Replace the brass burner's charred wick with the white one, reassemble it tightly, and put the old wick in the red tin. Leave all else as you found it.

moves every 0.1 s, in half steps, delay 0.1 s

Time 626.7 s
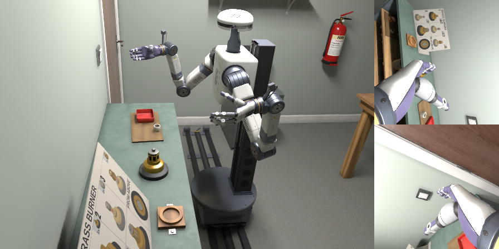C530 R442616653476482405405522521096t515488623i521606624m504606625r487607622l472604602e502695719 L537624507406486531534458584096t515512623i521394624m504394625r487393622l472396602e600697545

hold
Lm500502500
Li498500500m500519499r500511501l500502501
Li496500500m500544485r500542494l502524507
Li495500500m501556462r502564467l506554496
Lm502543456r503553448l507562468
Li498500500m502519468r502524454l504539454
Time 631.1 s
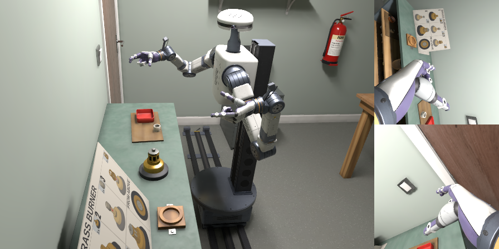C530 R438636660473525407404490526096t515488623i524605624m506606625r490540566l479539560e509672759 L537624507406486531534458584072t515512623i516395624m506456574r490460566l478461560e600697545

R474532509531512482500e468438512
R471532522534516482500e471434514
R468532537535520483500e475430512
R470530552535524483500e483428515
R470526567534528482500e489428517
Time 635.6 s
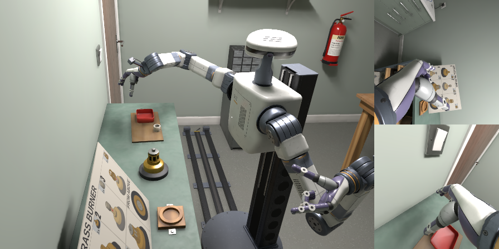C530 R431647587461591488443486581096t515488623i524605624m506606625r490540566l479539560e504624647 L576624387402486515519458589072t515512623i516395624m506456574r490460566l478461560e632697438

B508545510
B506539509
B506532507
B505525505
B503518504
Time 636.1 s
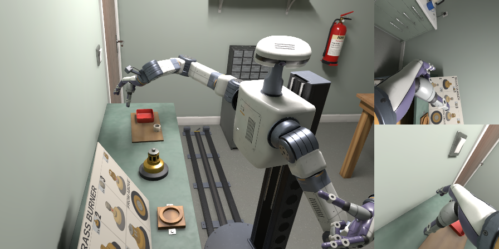C530 R433647558461591487441486579096t515488623i524605624m506606625r490540566l479539560e503624617 L584624363402486511516458589072t515512623i516395624m506456574r490460566l478461560e639697414

B502510502
hold
hold
hold
hold
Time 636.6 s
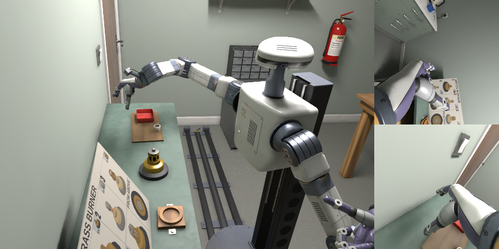C530 R432647556462591487440486579096t515488623i524605624m506606625r490540566l479539560e503624614 L585624361402486511516459590072t515512623i516395624m506456574r490460566l478461560e639697411

hold
hold
hold
hold
Rt500509501i500492501m500491500 L498500503t500491501i499509501
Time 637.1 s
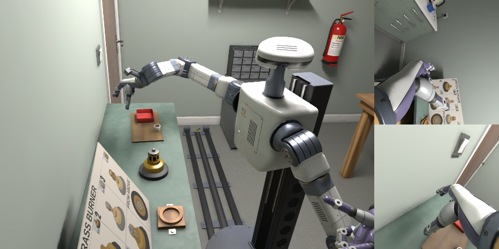C530 R433647555462591487440486579096t515488623i524605624m506606625r490540566l479539560e503624614 L585624361402486511516458590072t515512623i516395624m506456574r490460566l478461560e639697411

Rt500512501m500488500 L495502504t500488501i499511501
Rt500508501i500493501 Lt500487501i500513501
Rt500504500i500496500 L499500502t500490497i500513491
Rt500508501i500495501m500497500r500501499l500500499 Lt500489491i500513486
Rt500501500i500498500m500499500r500501500 Lt501487483i501512483
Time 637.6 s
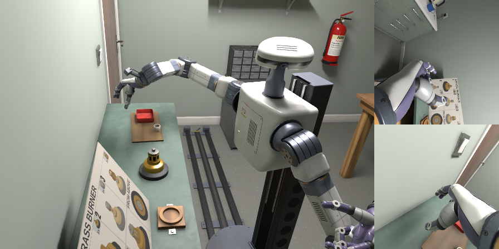C530 R433647555462591487440486579082t515498624i524596626m506595625r490540566l479539560e503624614 L584624361402486511516458590046t515496623i515414621m506456574r490460566l478461560e639697412

Lt500490485i501510490
Rm500501500 Lt501489490i502511496
Lt500489496i501510499
Lt501489499i501505500
Lt501491500i501505500
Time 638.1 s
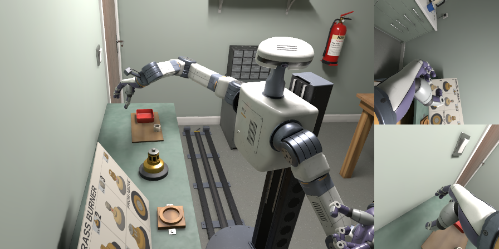C530 R433647555462591487440486579080t515499624i524594626m506594625r490541566l479539559e503624614 L584624361402486511516458590019t517478606i517431608m506456574r490460566l478461560e639697412

L497500501t500500499i501505498m500500499r500499499l500500499
L494502501500502500500t500504500i500503500m500501500r500499500
L487504501500504500500t500501500m500501500
L480506501500506500500t501498500m500500501l501500500
L473506504501506498500t501496500e487504494
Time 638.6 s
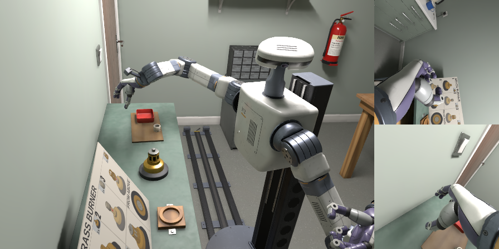C530 R433647555462591487440486579080t515499624i524594626m506594625r490541566l479539559e503624614 L582625362402486513518458589014t517475607i517435608m506457574r490459566l478461559e639697412

L465508506501508498500t500494498i501506497m500499499r500500499e484504492
L460510507500512500500t501487495i503513493m500500497r500500497l500500498e482506491
L451512508500514500500t500499500i500502500m500500499r500501500l500500501e481506489
L445512514501514498500i499495503m500500501l500500501e479506488
L439512519499516497500r500500502e476504486
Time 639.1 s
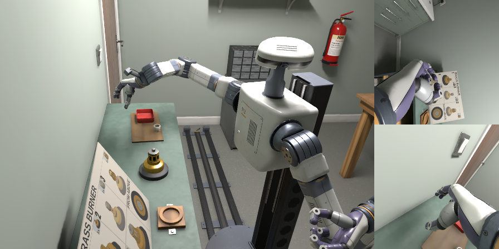C530 R433647555462591487440486579080t515499624i524594626m506594625r490541566l479539559e503624614 L572627364404487523526458587002t518466604i519442605m506457573r490460565l479461559e635699410

L434512523499520497500e471504486
L429510527498520499500e469504484
L425512534497522498500e468506483
L422512542497524498500e466504482
L420510548497526498500e463502483
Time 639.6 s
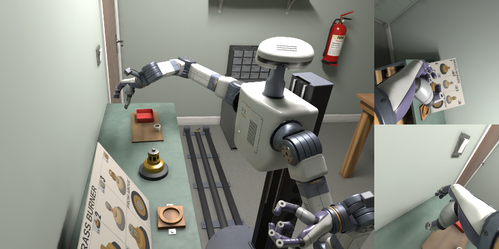C530 R433647555462591487440486579080t515499624i524594626m506594625r490541566l479539559e503624614 L551631374410490543543459580010t518471606i518435608m506456574r490460566l479461560e625701405

L417508555495528497500e459502482
L417508563497528498500e455502482
L419508571498530499500e446504483
L423504576501530498500e436506484
L425498580505532496500e423502482
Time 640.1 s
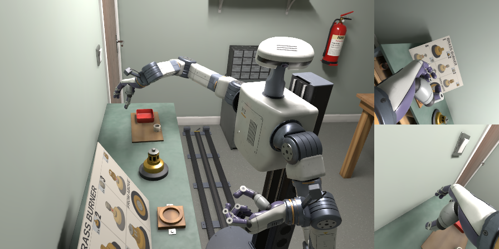C530 R433647555462591487440486579080t515499624i524594626m506594625r490541566l479539559e503624614 L530633392425492566563459567010t518471606i518435608m506456574r490460566l479461560e611702401

L427494584506534494500e412498484
L429490592506534494500e405494487
L433486600503536492500e402490488
L441484607498536492500e401480487
L448482607495534489500e402474488
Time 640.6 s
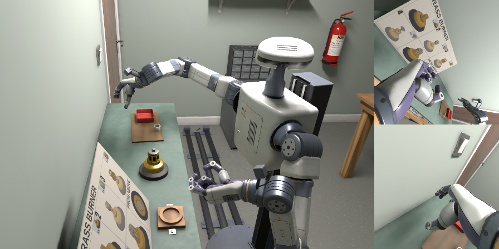C530 R433647555462591487440486579080t515499624i524594626m506594625r490541566l479539559e503624614 L513630419449493586578453542010t518471606i518435608m506456574r490460566l479461560e586699397

L451482607493532488500e403468491
L449484605492530487500e402462495
L447488604492526487500e406460500
L448490603490522486500e411456503
L452492605487520487500
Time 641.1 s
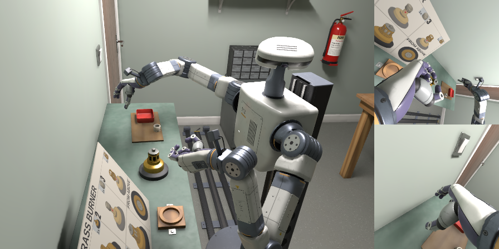C530 R433647555462591487440486579080t515499624i524594626m506594625r490541566l479539559e503624614 L502627445471503596581448526010t518471606i518435608m506456574r490460566l479461560e566692396

L459496605483518486500
L463502605478516486500e421438510
L468508602474514488500e430434508
L475514599472510488500e433430511
L480520592469506492500e438430514
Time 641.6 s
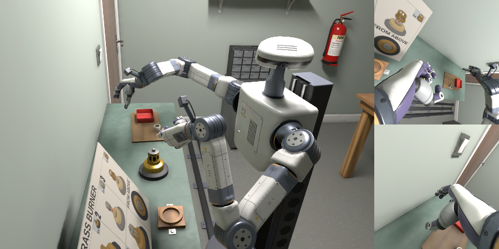C530 R433647555462591487440486579080t515499624i524594626m506594625r490541566l479539559e503623614 L493628473488524596578443524010t518471606i518435608m506456574r490460566l479461560e544676399

L481526583467504492500e444428516
L482532574466502494500e450424514
L484536564464500496500e456426516
L485538555465496498500e461428519
L484538542466494501500e468430519
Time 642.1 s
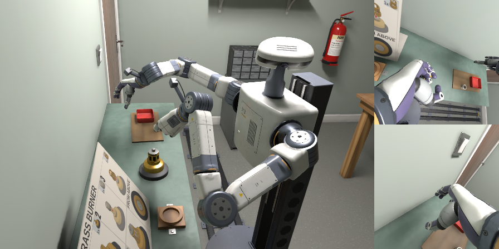C530 R433647555462591487440486579080t515499624i524594626m506594625r490541566l479539559e503624614 L488639494492556583576450541010t518471606i518435608m506456574r490460566l479461560e528654405

L483540532465494503500e471430522
L481538521466492504500e477434516
L479536513467490507500e481436518
L481532504468490508500e485438519
L479528498471490507500e488442518
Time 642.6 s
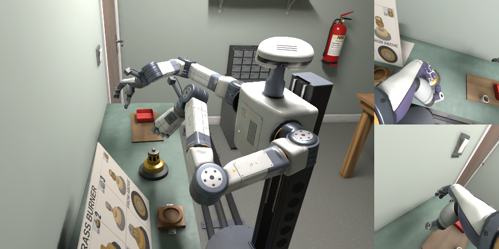C530 R432647555462591487440486579080t515499624i524594626m506594625r490541566l479539559e503623614 L482650499483578560574470560010t518471606i518435608m506456574r490460566l479461560e522636409

L478524493474490507500e491452518
L479522488474490507500e493456514
L482518488477492509500e496456514
L483514486480492508500e497464512
L484510484483492508500e499466509
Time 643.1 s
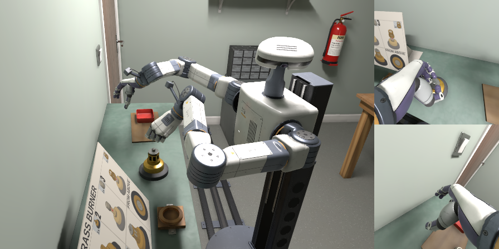C530 R433647555462591487440486579080t515499624i524594626m506594625r490541566l479539559e503624614 L477655495473587540570489571010t518471606i518435608m506456574r490460566l479461560e520625413

L486508486486494507500e498472513
L488506489487494506500e498480511
L491504492491496503500e499486504
L494502494e502488501
L498500496497498501500e500496500
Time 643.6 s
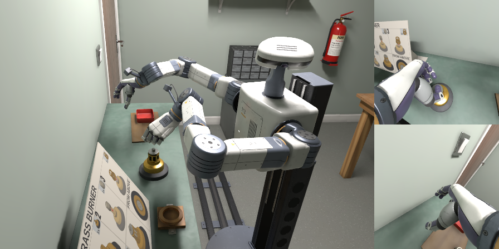C530 R433647555462591487440486579080t515499624i524594626m506594625r490541566l479539559e503624614 L473657492467589530567499574010t518471606i518435608m506456574r490460566l479461560e520619415

L498500499e499498502
hold
hold
hold
L504516501
L509532501
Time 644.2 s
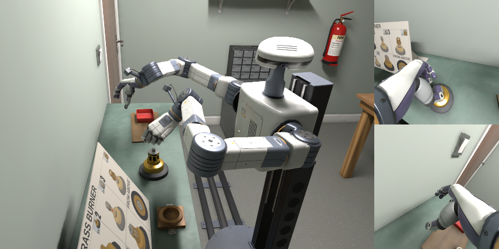C530 R433647555462591487440486579080t515499624i524594626m506594625r490541566l479539559e503624614 L473657492467590530566500575010t518471606i518435608m506456574r490460566l479461560e520619415

L512540501501502503500
L510538499
L507524500
hold
hold
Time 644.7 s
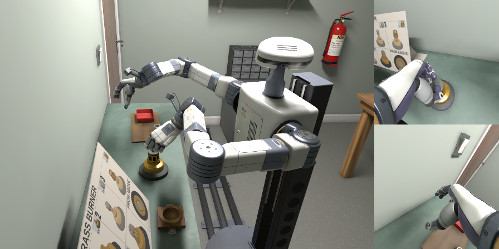C530 R433647555462591487440486579080t515499624i524594626m506594625r490541566l479539559e503624614 L476665492466589530567500574010t518471606i518435608m506456574r490460566l479461560e520624415

hold
L498502499
L499506497
L499510497
L498510499
L500512500
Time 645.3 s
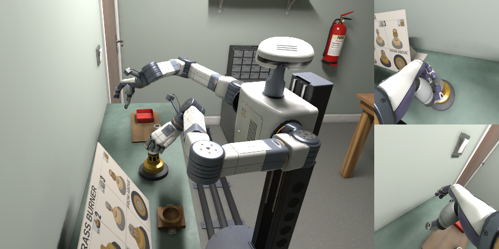C530 R433647555462591487440486579080t515499624i524594626m506594625r490541566l479539559e503624614 L475667492466589530567501574010t518471606i518435608m506456574r490460566l479461560e520625414

L500512500
L500510500
L500510500
L500512500
L500512500
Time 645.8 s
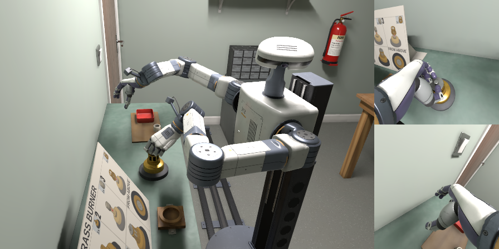C530 R433647555462591487440486579080t515499624i524594626m506594625r490541566l479539559e503624614 L475670492466589530567501574010t518471606i518435608m506456574r490460566l479461560e520627414

L500508500e500498500
hold
L500500500
hold
hold
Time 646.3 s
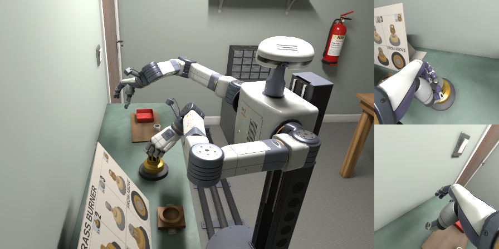C530 R433647555462591487440486579080t515499624i524594626m506594625r490541566l479539559e503623614 L475671492466589530567501574010t518471606i518435608m506456574r490460566l479461560e520627414

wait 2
Li499499500
Lt500495501i500505500
hold
Lt500496500
Lt500498500i501505500
Li500500499
hold
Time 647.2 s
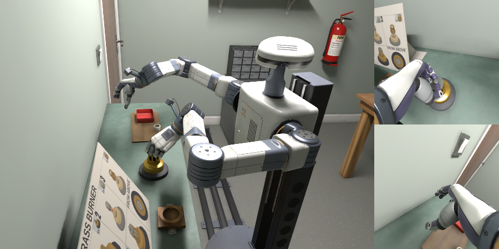C530 R433647555462591487440486579080t515499624i524594626m506594625r490541566l479539559e503623614 L475671491466589530567501574003t518466606i518440608m506456574r490460566l479461560e520627414

Lt500500498i501503498r500500499l500500499
Lt500497497i501507497m500500497r500500497l500500497
Lt500495496i501509496l501500497
Lt500497498i500505498m500500497r500500497
L502494501t500498499i501504499m500500497r500500497l501499497
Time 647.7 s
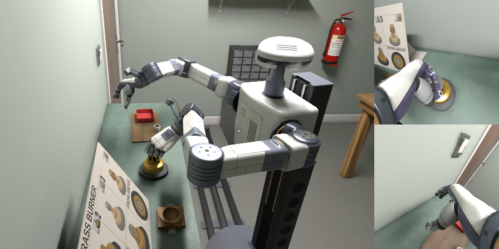C530 R432647555462591487440486579080t515499624i524594626m506594625r490541566l479539559e503623614 L475671491466589530567500574002t518466605i518441607m506456571r490460563l479461557e520627414

L502484501i500503499m500500497
L502470501m500500497r500500497
L502460501t500499499m500500497r500500497l500500498
L502454494498498499500
L504448476499492497500t500497499i501505498m500500497r500499498l500500498e511460488
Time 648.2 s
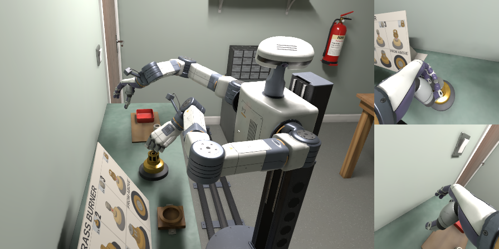C530 R433647555462591487440486579080t515499624i524594626m506594625r490541566l479539559e503623614 L476663491466589530567501574002t518466605i518441608m506456567r490460559l479460554e520623414

R502500497498504499500 L506452451499486497500e522446471
R509500487495514497500 L511472423499478497500e529460457
R515500474491528492500 L515486402498474496500t500497499m500499499r499499499l500499499e538460446
R524504461484544487500e456474444 L516494393498470496500i501505497m500499499e544466438
R529506450481558482500e458440433 L514496392499470497500t500496499i501506497r500499498e547470440
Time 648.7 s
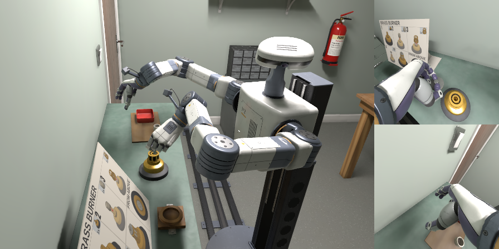C530 R435647552463592487452493588080t515499624i524594626m506594625r490541566l479539559e500623611 L478656473464590523553500585002t518466606i518441608m506456564r490459558l479459552e526613405

R534506446481566482500e466406425 L515496395499470497500t500495498i501507496m500499499l500499499e552468443
R537502445481572482500e477400420 L516494393498470499500t501493497i502508496r500499499e553476446
R538502446482572481500e483420421 L518494394498470499500i502509495e552492448
R538504446482572481500e485442425 L517494396498470499500t500495498i501506497m500500499e555482453
R537506445483574482500e490448428 L515494395500468500500t500497499i500504498e559478455
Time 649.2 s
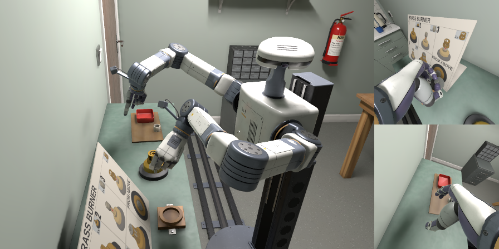C530 R445649538471595491513514598080t515499624i524594626m506594625r490541566l479539559e492603591 L482655444460591512528500596003t518466606i519442608m506455563r490457556l478458551e540607390

R537504445483574482500e490462436 L516494393499468502500t500496498i500505497e559490455
R538504443484572484500e488486449 L518496394499470502500e556506456
R536506442484574484500e486504460 L515502402499472502500m500500501e550512461
R535508444487574484500e487510469 L512516421501478503500e539518471
R535508444488574485500e488510478 L508526445499484502500t500497499
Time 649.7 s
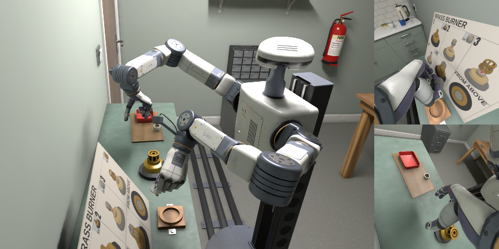C530 R456650521481598495579519559080t515499624i524594626m506594625r490541566l479539559e488596574 L486655415457590500499499600003t518466606i518442608m506455563r490457556l478458551e557607376

R535508444490574486500e492510487 L504534472499490502500
R537508445490576486500e495510497 L501528488
R537508445490576486500e498508506 L501516498
R538508443493576486500
R538506443494576487500
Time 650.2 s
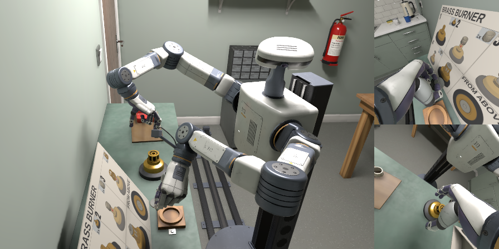C530 R466652506491600498599509494080t515499624i524594626m506594625r490541566l479539559e487597573 L486661410456590498495500600003t518467606i518442608m506455563r490457556l478458551e558610374

R538508443495576489500
R537510445497574491500
R532518452498566492500
R524534463497550493500
R516546477498534496500e501506510
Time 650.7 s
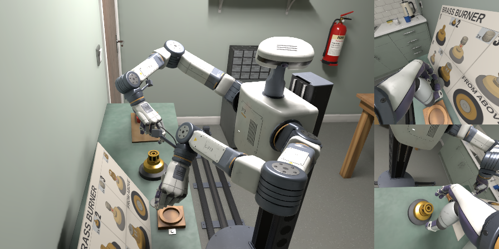C530 R474655494498600501580502440080t515499624i524595626m506594625r490541566l479539559e488597576 L486661411456590498495500600003t518467606i518442608m506455563r490457556l478458551e558610374

R508546488498518499500
R503534495
R501518498498502499500
R500506500 L500500500
hold
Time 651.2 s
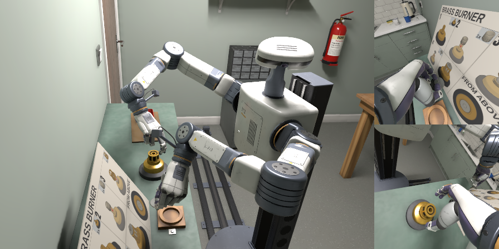C530 R476664491501600500572500431080t515499624i524594626m506594625r490541566l479539559e487599577 L486661411456590498495500600003t518467606i518442608m506455563r490457556l478458551e558610374

hold
R498516499499500502500t500509500i500492500m500495500
R499534497t500510500i500490500
R500550500499498502500t500505500m500495500
R500556500t500504500m500495500
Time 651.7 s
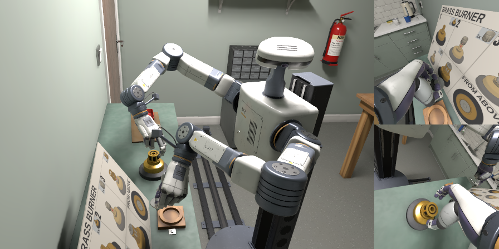C530 R476670491499600500573500431065t515507624i524586626m506590625r490541566l479539559e486602577 L486661410456590498495500600003t518467606i518442608m506455563r490457556l478458551e558610374

R500554500m500495500
R500542500t500504500i500499500m500498500
R500522500t501514499i500493499m500495499r500500498l500500499
Rt500504500i500498500m500497500r500499500l501500500
R500500500t500497500i500501500m500499500l500500501
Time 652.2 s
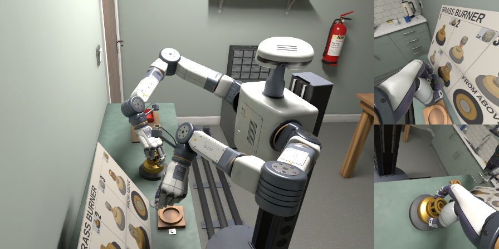C530 R476679491499600500573500432051t515515624i524580625m506583625r490540565l479539559e484606577 L486661411456590498495500600003t518467606i518442608m506455563r490457556l478458551e558610374

Rt499493500r500500501
Rt500503500i500495500m500495500
Rt500505500i500495500m500495500
hold
Rt500504500i500495500m500495500
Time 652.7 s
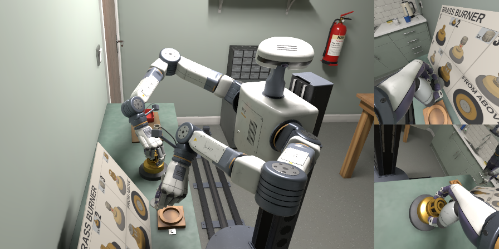C530 R476679491499600499573500432048t515515624i524578626m506579625r490540566l478539560e484606577 L486661411456590498495500600003t518467606i518442608m506455563r490457556l478458551e558610374

Rt500499500i500495500m500495500
Ri500498500m501500500
Rt501517497i499493499m500493498r500500499l501500499
Rt503535491i498485497m500486496r500500497l501500497
Rt504546483i498477494m499478492
R502500501500494500500t504544484r500500497
R503498499500488500500t505545483i497474493m500476492r500500497l501500497
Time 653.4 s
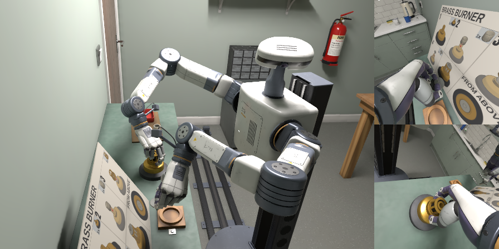C530 R475679491499600499573500432043t515518624i524576626m506577625r490540563l479539557e484606577 L486661411456590498495500600003t518467606i518442608m506455563r490457556l478458551e558610374

R501498498500476500500
R502500501500464500500r500500497
R502500501500446500500t501545482r500500497l500500498
R501500503501428498500
R501500503501410498500t498545482r500501497l500500498e487506422
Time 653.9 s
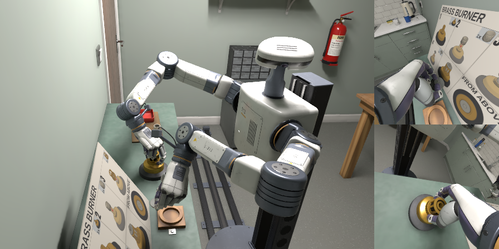C530 R475679491499600499591500459043t520518624i523576625m506575625r490540559l479539554e482608571 L486661410456590498495500600003t518467606i518442608m506455563r490457556l478458551e558610374

R501500503502396501500
R499500502502390501500
R500500500501390498500r499501499l500501499
R498500499500390500500
R498498499500390500500e510482442
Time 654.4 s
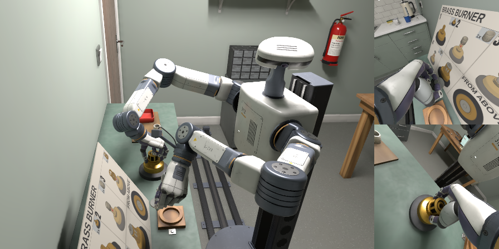C530 R475679491500600499586500551043t514517624i524575625m506576625r490541557l479540552e480610550 L486661410456590498495500600003t518467606i518442608m506455563r490457556l478458551e558610375

R499498497502390501500t505546482i498476493r500501499l500501499e518460447
R499498497502390501500
R500498500500390500500e513468484
R498498499500390500500
R498498499500392500500
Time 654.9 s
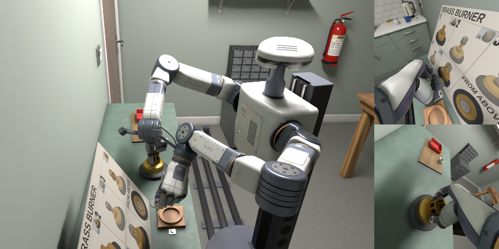C530 R475679491501600500502500600043t513517624i525574625m507576625r490542556l478541551e483603540 L486661410456590498495500600003t518467606i518442608m506455563r490457556l478458551e558610374

R500498500500390500500
R500498500499392502500t507546482r500501500l500501500e508468542
R500498500500392500500
R500498500500390500500e499494574
R498498499500390500500
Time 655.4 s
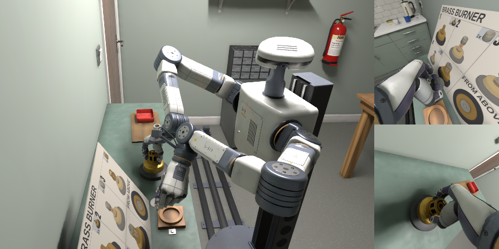C530 R475679491501600501416500555043t513517624i525574625m507576625r490543556l478542551e485596548 L486661410456590498495500600003t518467606i518442608m506455563r490457556l478458551e558610374

R498498499498390499500
R500498500497390501500t508546481
R500500500499390502500e517516612
R500500500500394500500
R500498500498404499500
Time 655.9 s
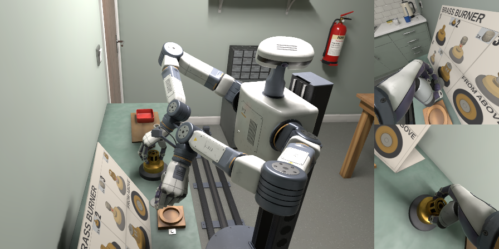C530 R476679491500600502409500458043t515517624i525574625m507576625r490543556l478542551e486599575 L486661411456590498495500600003t518467606i518442608m506455563r490457556l478458551e558610374

R500500500498412499500
R500500500498430499500e518502538
R499500497498462499500
hold
hold
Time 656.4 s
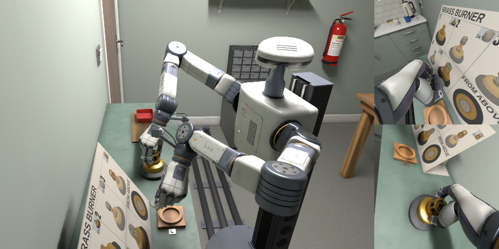C530 R476679491500600501448500414043t516517624i525574625m507575625r490543556l478542551e491601589 L486661411456590498495500600003t518467606i518442608m506455563r490457556l478458551e558610374

hold
R501500498500502500500t503530493i497485497m499486496
R501500498500506500500t500505500i499497500m500497500
R501500498500512500500t500498500i500502500m500502500
R500500500500520500500t500497500i501504500m501504500
R500500500502542501500t501493499i500507499m500507499r500499501l500499501
